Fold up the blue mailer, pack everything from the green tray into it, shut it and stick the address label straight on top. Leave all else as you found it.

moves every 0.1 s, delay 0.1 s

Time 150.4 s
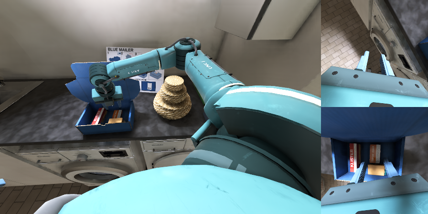C544 R440596351483594530594506535046e522533349 L381594265469591528567500574033e377548178 E457544

R507497493505484500495
R507498494504483500500
R507499493504483500495
R507499493505484501500
R506499493505485501500
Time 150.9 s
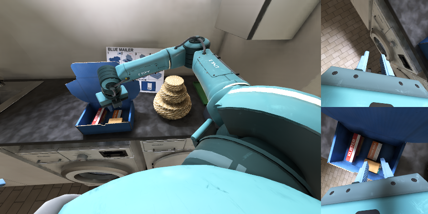C544 R443595347473591532579502561035e529532349 L381594265469591528567500574033e377548178 E457544

R504499496503490500500
hold
hold
hold
B501502498
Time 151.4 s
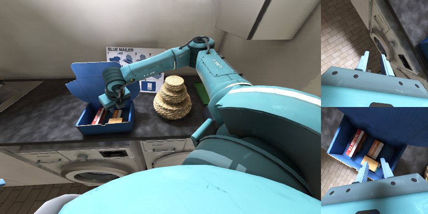C544 R445594346469590531571500570035e533532350 L381594265469591528567500574033e377548178 E457544

B501505493
B503509487
B504514482
B505518477
B506521472
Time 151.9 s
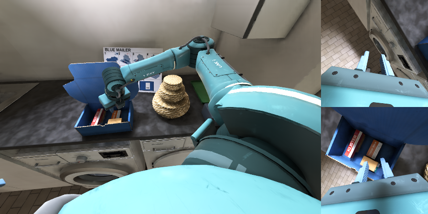C544 R444594346469590531571500570035e533532350 L381594265469591528567500574033e378548177 E457544

B508524467
B509528463
B510531460
B510533457
B511535454
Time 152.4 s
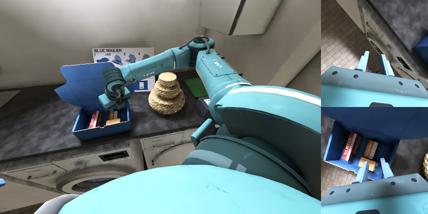C544 R445594346469590531571500570035e533532351 L381594265469591528567500574033e379549177 E457544

B512536451
B513538449
B513539448
B513539448
B513539448
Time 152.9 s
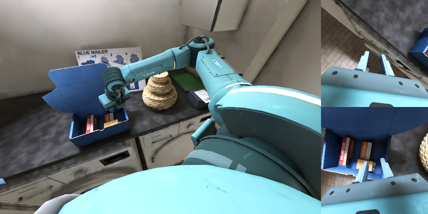C544 R445594346469590531571500570035e533532351 L381594265469591528567500574033e380548177 E457544

B513538449
B512537450
B512536451
B511534454
B510532458
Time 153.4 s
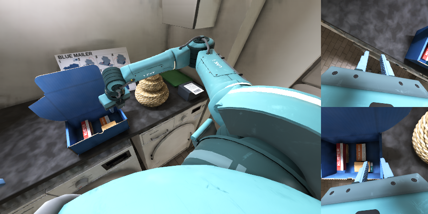C544 R445594346469590531571500570035e533532351 L381594265469591528567500574033e379549177 E457544

B509529461
B508527465
B507523469
B506520474
B505515479
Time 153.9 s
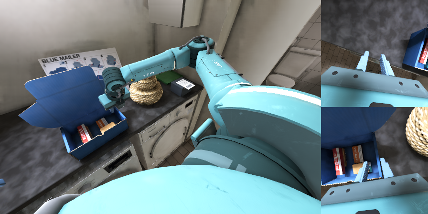C544 R445594346469590531571500570035e533532351 L381594265469591528567500574033e378549177 E457544

B504512484
B502508490
B501504495
hold
hold
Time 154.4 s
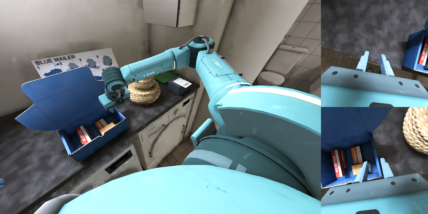C544 R445594346469590532571500570035e533532350 L381594265469591528567500574033e377549178 E457544

hold
hold
E501500
E514501
E542503
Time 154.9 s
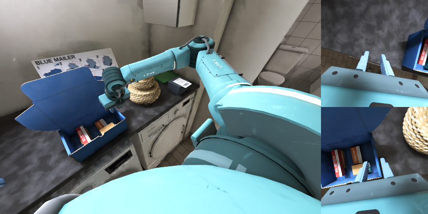C544 R445594346469590532571500570035e533532350 L381594266469591528567500574033e377548178 E457544

E576506
E604508
E616509
E608509
E581507
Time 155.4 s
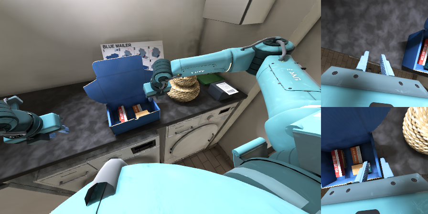C546 R499594358486590542594500533035e581531324 L407594312484591539592500539033e366548235 E482546

hold
hold
hold
hold
hold
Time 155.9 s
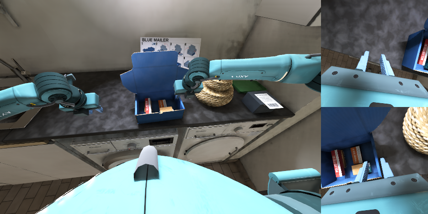C547 R527593355495590544599500512035e599531304 L427593330493591541598500518033e370547264 E495547

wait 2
R500513510502500500500 L498499503497494496500
R499525521503499501500 L496499506494488492500
R499532525503499501500 L496499509493485490500
R499531524503499501493 L496499509493484490500
R498533519503499501500 L496498508493484490500
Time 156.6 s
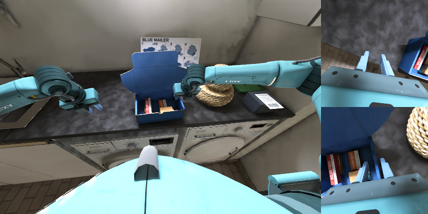C547 R527602362494588546599500512035e597535305 L426593332496594534595493532033e371547265 E495547

R499534513503500500483 L496498508492485490500
R499528506 L496499508492485489500
R500518502501500500480 L496499508493485490500
R500508500 L496498508493485490500
L497497509493485490497
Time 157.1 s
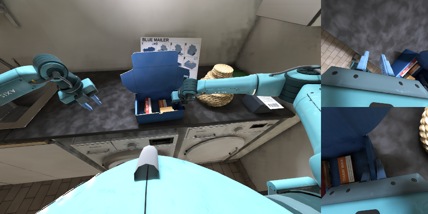C547 R526616368494587550599499513010e593543307 L424592336505598521579483558033e372548268 E495547

R496504498499500501500 L497498511493485490500
R491504496 L497498512493484490500
R483504492499501501500 L496498513493484490500
R478504490 L496498514493485490500
R476504489499501501500 L496497516493485490500
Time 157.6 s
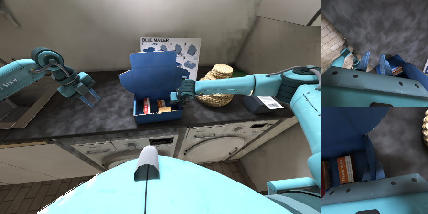C547 R523616367494586550599499512009e591544309 L422591342518598511556480581030e374549272 E495547

R477504489 L497495520493485490500
R477504489499501501500 L498495524493485490500
R477504489 L498495528493485490500
R481505491 L497495531493485490500
R486506493 L497494532493485490500
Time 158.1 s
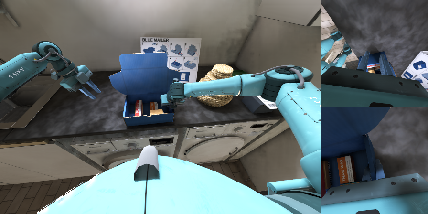C547 R512616362495586550599499510009e583545313 L421589353534594505528485595030e380550280 E495547

R492506496499500501500 L498494532493485490500
L498494532493485490500
L497495533493484491500
L497495532494485491500
L498497520496491494500
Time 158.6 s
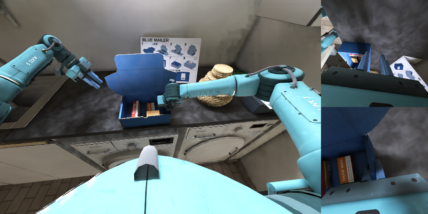C547 R508616361495586550599499510009e580546314 L420586370549587504499496600030e393547293 E495547

hold
hold
L499501501
hold
L502501501
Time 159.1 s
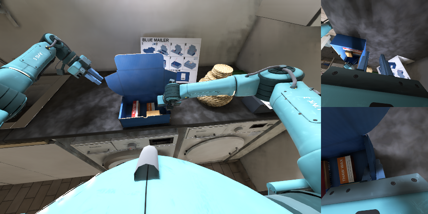C547 R508616361495586550599500510009e580546314 L419585375553585505491500600030e399545298 E495547

L515499502
L530498503500499500500
L538498501
L535499497
L522500493
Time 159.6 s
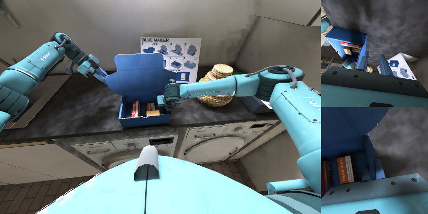C547 R508616361495586550599500510009e580546314 L432584375553585506490500599030e399547297 E495547

L509501491500500499510
L501500487500500496500
L502500484500500493522
L504501484501500490500
L510501485501501489512
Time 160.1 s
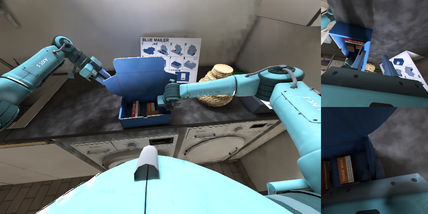C547 R508616361495586550599500511009e580546314 L436584368558581507489500599052e393551293 E495547

L518500487501501488500
L525500490501501487500
L529501495501500487500
L529501499501500487485
L526500502501500488500
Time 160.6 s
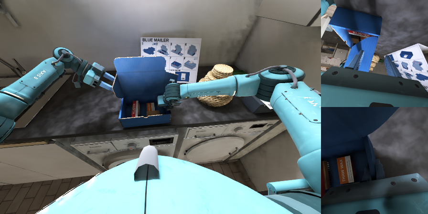C547 R508616361494586550599500511009e581546313 L446584363574567508490500599060e388558287 E495547

L521500504501500490473
L516501505501500493500
L511501505501500495479
L508501505500500496500
L506501505500500497490
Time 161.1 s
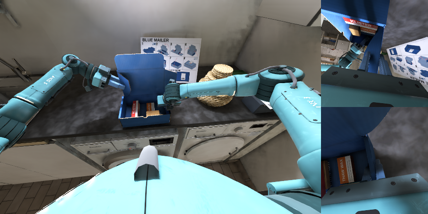C547 R508616361495586550599500510009e580546314 L454584364583555508490500600022e391563287 E495547

L505501505500500498490
L503500505501500499493
hold
hold
L501501501
L501501501500500500495
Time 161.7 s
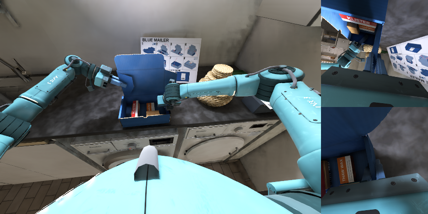C547 R508616361495586550599500510009e580546314 L456584366584553509490499600009e393564288 E495547

L501501501499500500495
hold
hold
R500506498499501500519
hold
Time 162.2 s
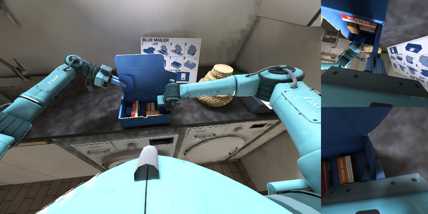C547 R508616361495586550599500510009e580546314 L456584366584553508490500600007e393564289 E495547

R500504500 L501501501500499500500
hold
hold
hold
R501489497499500500500
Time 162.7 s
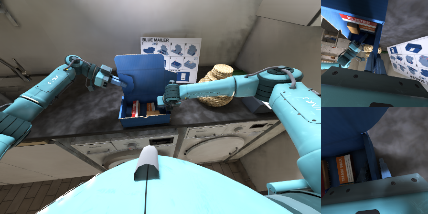C547 R508617360495587549600500510028e580546313 L456584366584553508490500600007e393564289 E495547

R503469490497499500500
R507457485493501501503 L500500500
R511460482488504503500
R514470485486508505500e518482492
R516480492487511506500 Le498497500
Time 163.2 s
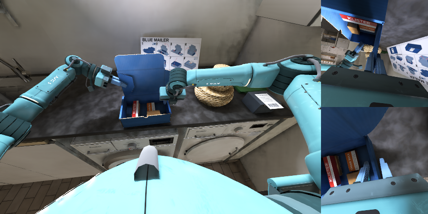C547 R511601354493592538600505506031e585538312 L456584365584553508490500599006e393564288 E495547

R517488497488514507500
R517492500490516507500
R517495500490516506500
R516494502490515506500
R516495502490515507500
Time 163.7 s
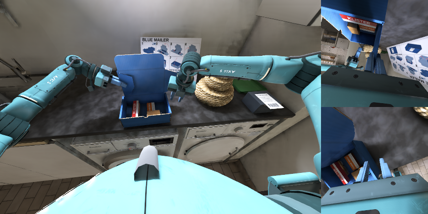C547 R520596353489597522596516478031e593535308 L456584365584553508490500599006e393563288 E495547

R516495502491516507500
R516495502491516506500
R516494502491515506500
R515494502491515507500
R514494504491516507500
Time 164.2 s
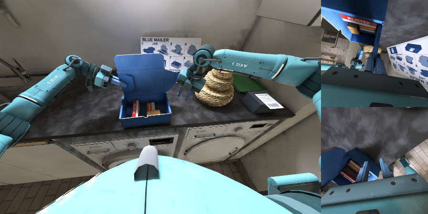C547 R528593353481598510583521449031e599536304 L456584365584553508490500599006e393563288 E495547

R513494506491516506500
R511495508491515506500
R508495511490515507500
R505495516490515507500
R501494521491516507500
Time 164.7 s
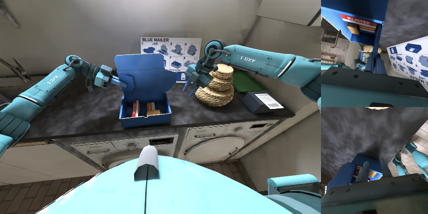C547 R534590358470596500562520424031e602538302 L456584365584553508490500599006e393563288 E495547

R498494526491516506500
R496495529491515506500
R495495530491515507500
R495495530491516507500
R495494530491516507500
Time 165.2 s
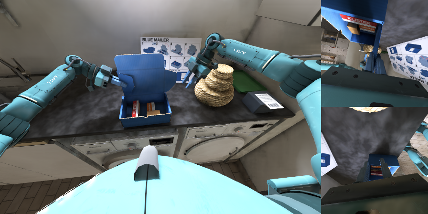C547 R533587372458591495536511407031e594539307 L456584365584553508490500599006e393563288 E495547

R491494530492515506500
R485494529492515506500
R473494519493512505500
R460496502
R462497492500502500500
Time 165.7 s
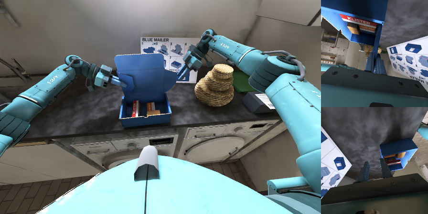C547 R524584384447585494511499401031e576540315 L456584365584553508490500599006e393563288 E495547

R480498493
hold
hold
hold
R500500500
R500500499500500501508
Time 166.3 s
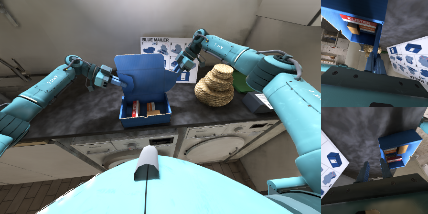C547 R516584382448585495510500401031e574540315 L456584365584553508490500600006e393563288 E495547

R501500492499499503500
R502500483499498506516
R500500480499498509500
R496500480499499511513
R488500481498499511500
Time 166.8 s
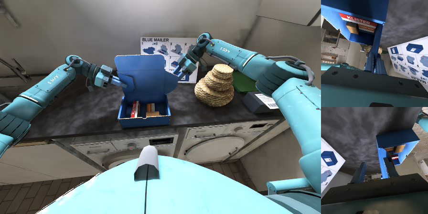C547 R516584377440579493512501401054e582542313 L456584365584553507492500600007e393563289 E495547

R481499481497499512500e512510494
R475498485497500513500
R473498489498500514487
R475499494498500513500
R478499497498499511478
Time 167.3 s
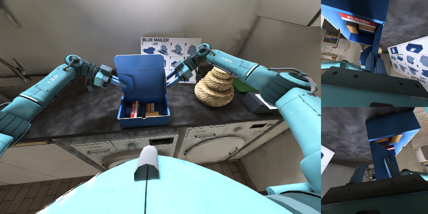C547 R506584370424564491512500401052e587549310 L456584365584553507491500600007e393563289 E495547

R483499500499500508500
R487499501499500505483
R492500502500500504500
R492500501500499503490
R493500501499500502490
